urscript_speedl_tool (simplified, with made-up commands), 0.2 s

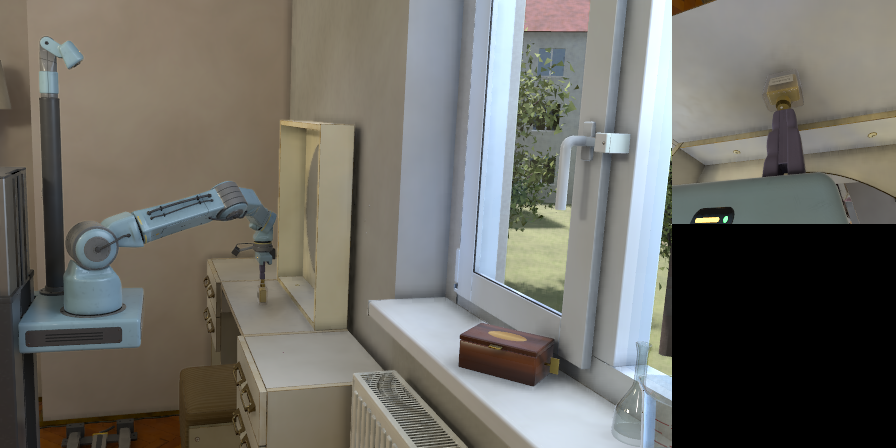R -237 569 2285, 1 100 0, -26 1 97, 0. Base. Camera 1396, 1 16 99, 100 -3 0

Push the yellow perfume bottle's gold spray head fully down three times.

speedl(in_tool([0.001, 0.001, -0.009, 0.00, 0.00, 0.00]), a=5)
rq_move(253)
set_base([0.000, 0.000, 0.00])
